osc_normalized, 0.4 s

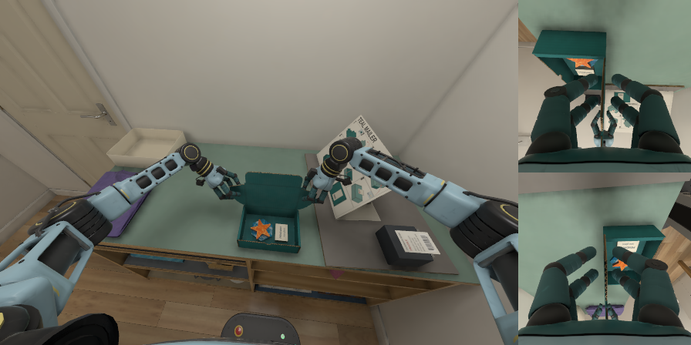R 524 -140 172, -3 26 -96, -100 1 4, 21, tips 19 -18 130, 19 18 130, -19 18 130, -19 -17 130. L 528 137 155, -4 -64 -76, 100 -2 -4, 17, tips 19 17 131, 19 -17 131, -19 -17 131, -19 17 131. Base. Camera 135 8 694, 68 6 -73, 9 -100 0

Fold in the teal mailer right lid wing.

[0.000, 0.000, 0.000, 0.000, 0.000, 0.000, 0.90, 0.000, 0.008, 0.002, 0.000, -0.008, 0.003, 0.000, -0.008, 0.003, 0.000, 0.005, 0.003, 0.002, -0.002, 0.000, 0.000, 0.000, 0.000, 0.68, 0.000, 0.000, 0.000, 0.000, 0.000, 0.000, 0.000, 0.000, 0.000, 0.000, 0.000, 0.000, 0.000, 0.000, 0.000]
